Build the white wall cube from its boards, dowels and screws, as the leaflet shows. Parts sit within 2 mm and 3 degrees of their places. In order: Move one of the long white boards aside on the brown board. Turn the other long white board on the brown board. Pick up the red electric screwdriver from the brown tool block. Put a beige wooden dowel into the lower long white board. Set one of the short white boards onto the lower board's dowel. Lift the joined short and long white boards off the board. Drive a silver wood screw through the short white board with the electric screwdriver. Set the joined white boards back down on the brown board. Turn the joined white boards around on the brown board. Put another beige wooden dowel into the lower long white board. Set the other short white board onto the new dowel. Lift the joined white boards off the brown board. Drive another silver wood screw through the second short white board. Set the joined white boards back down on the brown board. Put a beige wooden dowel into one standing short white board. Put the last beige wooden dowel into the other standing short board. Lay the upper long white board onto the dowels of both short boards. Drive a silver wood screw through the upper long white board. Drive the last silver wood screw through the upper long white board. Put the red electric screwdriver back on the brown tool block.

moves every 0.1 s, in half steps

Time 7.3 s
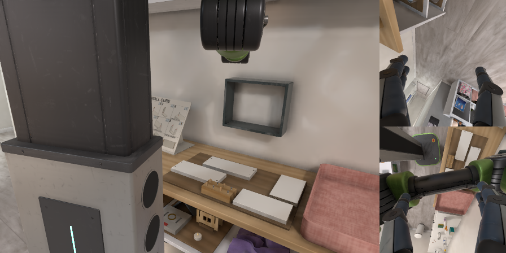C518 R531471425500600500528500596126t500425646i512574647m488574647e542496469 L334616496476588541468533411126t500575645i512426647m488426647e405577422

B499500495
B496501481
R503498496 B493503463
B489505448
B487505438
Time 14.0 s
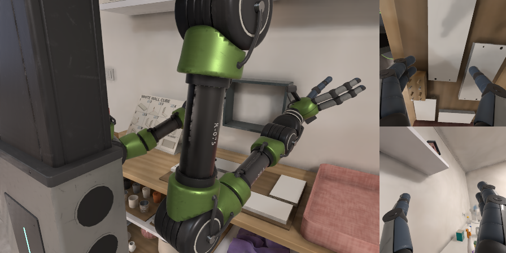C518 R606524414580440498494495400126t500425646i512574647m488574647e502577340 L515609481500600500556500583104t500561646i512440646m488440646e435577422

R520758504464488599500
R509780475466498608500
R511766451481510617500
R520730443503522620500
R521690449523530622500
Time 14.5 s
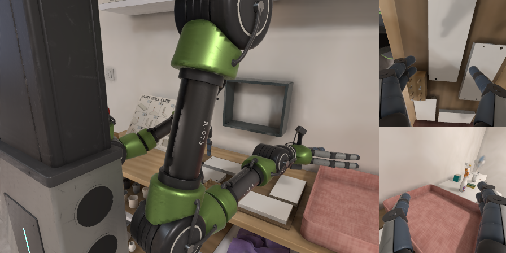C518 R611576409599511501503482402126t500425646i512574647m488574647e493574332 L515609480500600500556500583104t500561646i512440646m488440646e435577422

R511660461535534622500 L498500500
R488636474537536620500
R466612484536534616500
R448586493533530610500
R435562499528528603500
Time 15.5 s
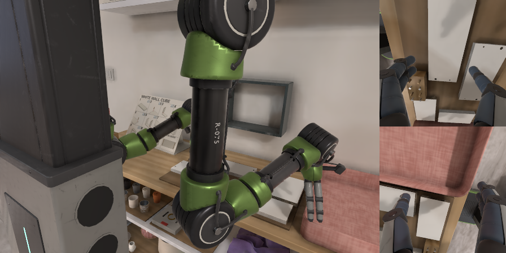C518 R594607403512599499470503405126t500425646i512574647m488574647e508578349 L515609480500600500556500583104t500561646i512440646m488440646e435577422

R480492486502510533500
R488492490502506521500
hold
hold
hold
L500508500
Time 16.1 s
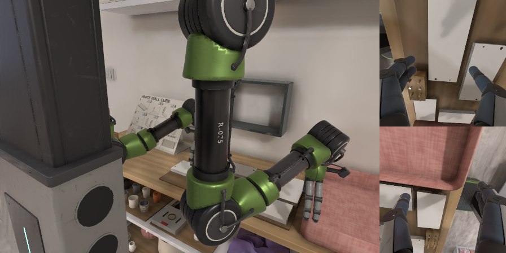C518 R592606402500600500467500406126t500425646i512574647m488574647e512578351 L515609480500600500556500583104t500561646i512440646m488440646e435577422

L500516502
R498500500 L501532504500500498500
L501542506
L501552508
L501554508
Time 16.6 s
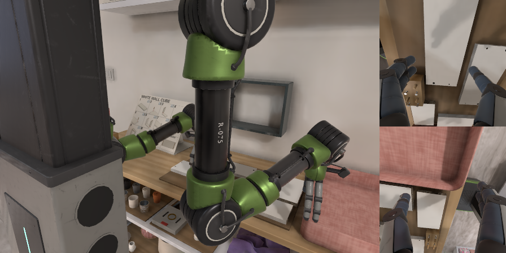C518 R592607402500600500467500406126t500425646i512574647m488574647e512578351 L516615481500600500556500583104t500561646i512440646m488440646e434577422

L501552506
L500546502
L498540500
L498532498
L498524498
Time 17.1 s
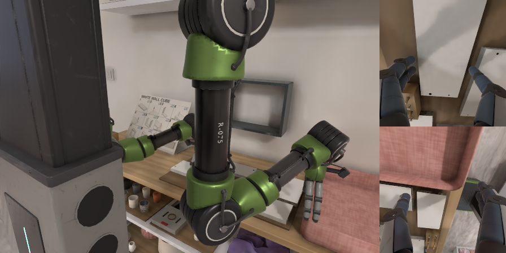C518 R592607402500600500467500406126t500425646i512574647m488574647e512578351 L516624482500600500556500583104t500561646i512440646m488440646e434577421

L498518498
L498510500
hold
hold
hold
Lt500496500i500505500m500505500
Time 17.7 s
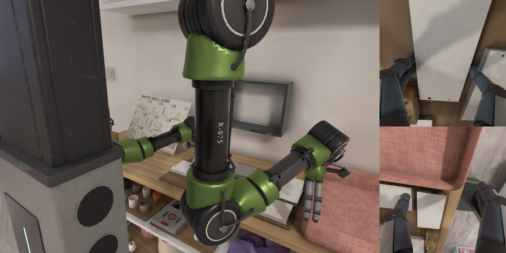C518 R592607402500600500467500406126t500425646i512574647m488574647e512578351 L516627482500600500556500583104t500561646i512440646m488440646e433577421

Lt500495500
Lt500495500i500505500m500506500
Lt500499500i500501500m500501500
Lt500485501i500512501m500512501
Lt500468498i500525500m500525500
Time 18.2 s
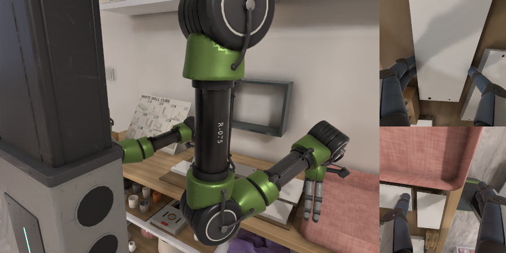C518 R592607402500600500467500406126t500425646i512574647m488574647e512578351 L516627482500600500556500583095t500557645i512444646m488444646e433577421

Lt500456494i500535498m500535498
L498488500
L498476498t500457493i500537497m500537497
L498456500
L498444498
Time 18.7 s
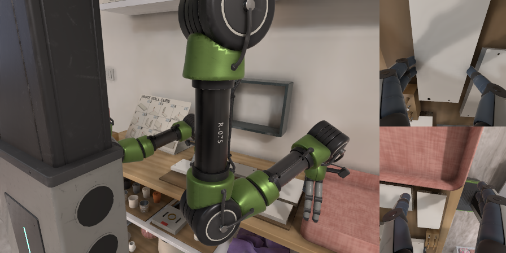C518 R592607402500600500467500406126t500425646i512574647m488574647e512578351 L516623482500600500556500583093t500555645i512444646m488444646e433577421

L498442500
L498450500
L500466500
hold
hold
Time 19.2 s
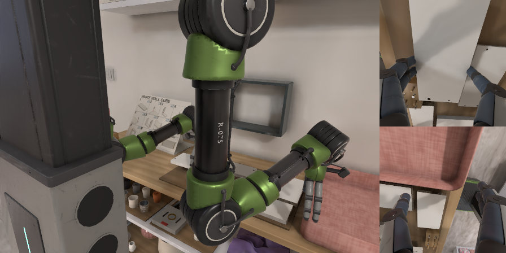C518 R592607402500600500467500406126t500425646i512574647m488574647e512578351 L516616482500600500556500583093t500555645i512444646m488444646e434577422

hold
hold
R484492509503494505500t500504500i500496500m500496500 L496494499495494495500
R469486525508486510500t500505500i500495500m500495500 L496490501488488490500
R442476551517472519500t500505500 L493482505473478481500
R420468573524460527500t500503501i500498501m500498501 L491476506460470475500
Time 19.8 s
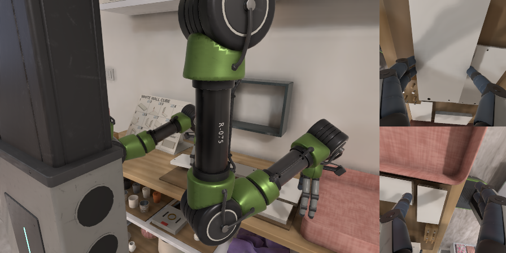C518 R588605405496600504473502404122t500430646i512569647m488569647e512578351 L516615482505600494551502586093t500555645i512444646m488444646e434577422

R401460590530450534500t500514503i500490502m500490502 L490470508449462468500
R389456600538446535500t500504501i500497501m500497501 L490468508441458465500
R384454605542444536500t500511502i500492502m500492502 L488466508437456464500
R380454604547444535500t500493497i500504498m500504498 L488466508435456466500
R381454607551446534500t500493498 L488466508432458470500
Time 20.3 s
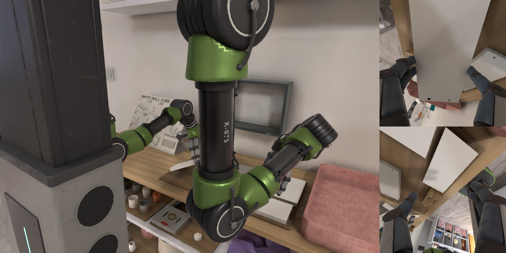C518 R567597425469593521505523403106t500439648i512562649m488562649e516578353 L515609483533586462530529591093t500555645i512445646m488444646e434577427

R381454607555448532500 L490468508430462471500
R381456607558450529500t500497499 L490470508426464472500
R379456606560452527500 L489470506423466474500
R379456606564456526500 L489470506423470476500
R379456606567460524500 L491472504423472478500
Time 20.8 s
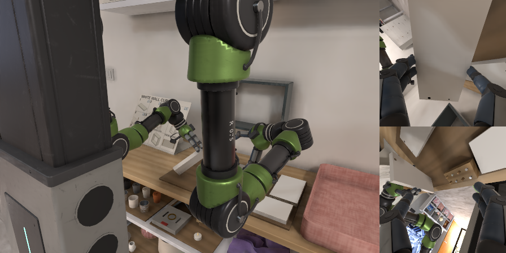C518 R543588447443573537528560425118t500432645i512567646m488567646e518578356 L514602484560551438517567572093t500555645i512445646m488445646e434576433

R384456603567464522500 L491472504420476480500
R389460598564468520500 L491474504418478481500
R411466579554476516500 L493472505418482483500
R433476559541484511500 L493474503418484483500
R461486536525492509500 L494472501417488485500
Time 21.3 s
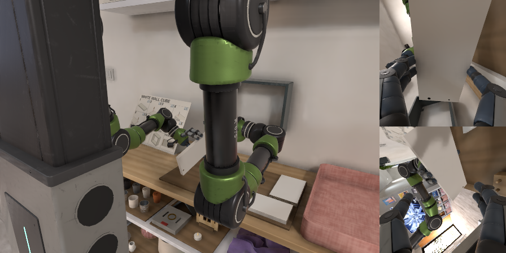C518 R523580466427548548532586461119t500432645i512567646m488567646e520578361 L513596485573505432519594528093t500555645i512445646m488445646e433574439

R481492517513496504500 L494474499417490485500
L494474499417494485500
L496476499423496486500
R498498498 L496480501437498489500
L496486499455500492500
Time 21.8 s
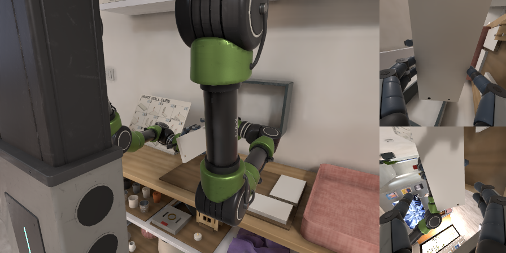C518 R520579468425544549531589467119t500432645i512567646m488567646e521577362 L512590486575464445528593477093t500555645i512445646m488445646e434573442

L496490499474500495500
L498494498
hold
hold
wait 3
R500500498 L501496496
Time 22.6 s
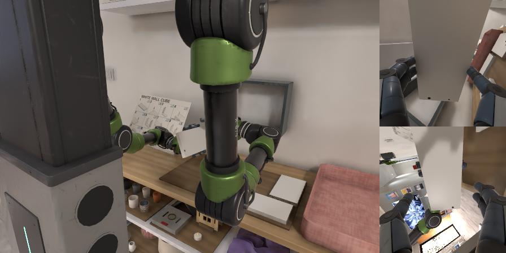C518 R520579468425544549531589467119t500432645i512567646m488567646e521577362 L512589486574456449530589467093t500555645i512445646m488445646e434573443

hold
L501496496498500500500
hold
hold
hold
R489504502
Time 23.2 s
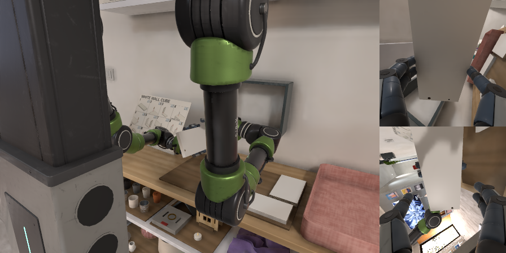C518 R520580468425544549531589467119t500432645i512567646m488567646e521577362 L512589486574456450530589466093t500555645i512445646m488445646e434573443

R478510510502502500500
R462520520
R451524526502504500500
R450526528
R455524526
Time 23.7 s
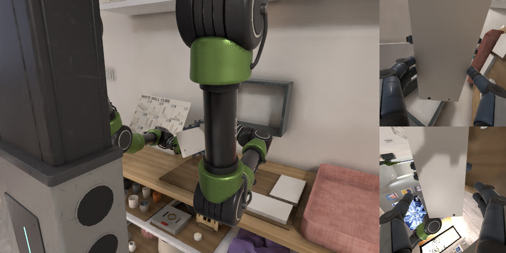C518 R514583472426544551530589467119t500432645i512567646m488567646e519578362 L512589486574456450530589466093t500555645i512445646m488445646e434573443

R466518520
R477512514
R487506506
hold
hold
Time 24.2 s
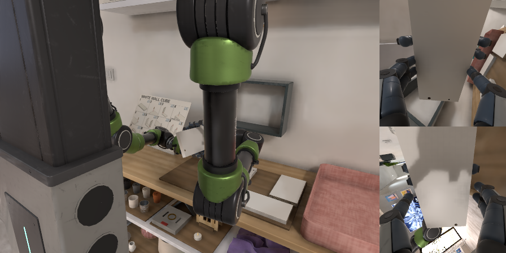C518 R509586475426544551530589467119t500432645i512567646m488567646e519578362 L512589486574456450530589466093t500555645i512445646m488445646e434573443

hold
Rt500504500i500495500m500495500
Rt500505500
Rt500505500i500495500m500495500
Rt500505500i500495500m500495500
Rt500505500i500495500m500495500
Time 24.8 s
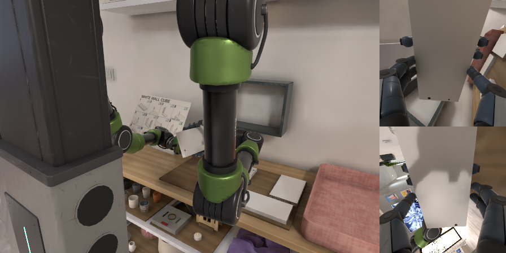C518 R509586475426544551530589467106t500438646i512561646m488561647e519578362 L512589486574456450530589466093t500555645i512445646m488445646e434573443

Rt500505500i500495500m500495500
Rt500505500i500495500m500495500
Rt500505500i500495500m500495500
Rt500507501i500494501m500494501
Rt500523500i500482501m500482501
Rt500538496i500470499m500470499
Rt500543494i500466498m500466498
Rt500544493i500464497m500464497
hold
